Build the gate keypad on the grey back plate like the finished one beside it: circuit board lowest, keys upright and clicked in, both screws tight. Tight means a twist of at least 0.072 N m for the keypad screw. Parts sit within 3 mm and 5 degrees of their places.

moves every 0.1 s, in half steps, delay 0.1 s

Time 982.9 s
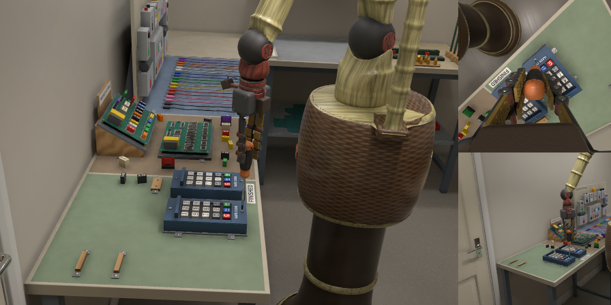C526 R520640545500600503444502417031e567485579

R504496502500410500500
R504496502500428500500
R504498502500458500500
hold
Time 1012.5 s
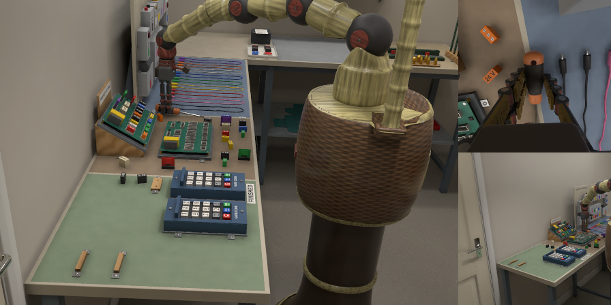C526 R447688738501600500514500599032e520572678

hold
hold
hold
R505496496501500502510
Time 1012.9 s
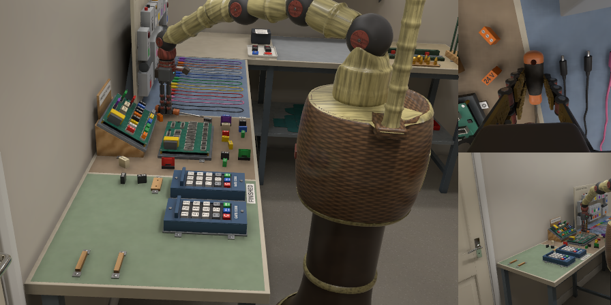C526 R447689738501600500514500599031e520573678

hold
hold
hold
R502494496
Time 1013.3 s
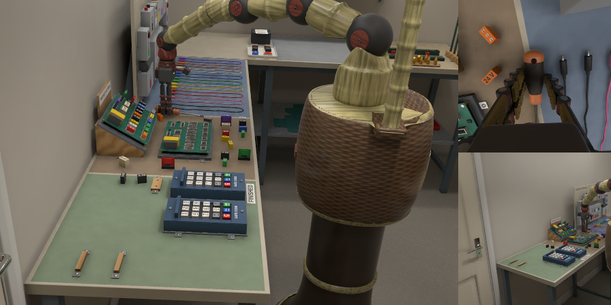C526 R447689738500600500514500599039e520572678

hold
R502492496
R503478498
R503458498
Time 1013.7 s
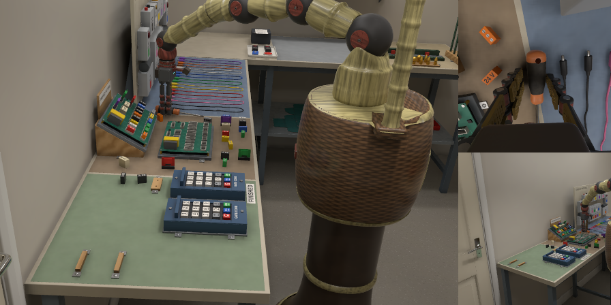C526 R447689738500600500514500599041e520572678

R503430498
R505410496
R503400498
R503404498
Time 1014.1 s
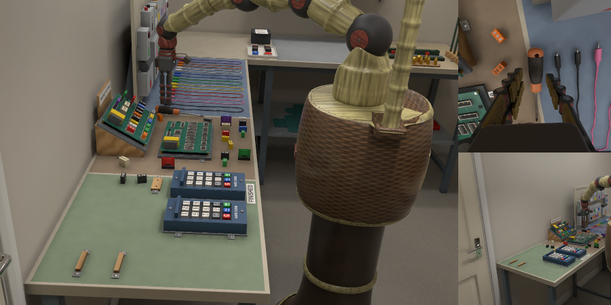C526 R447675738500600500514500599041e521562677

R502418496
R502430496
R502446496
R503460498
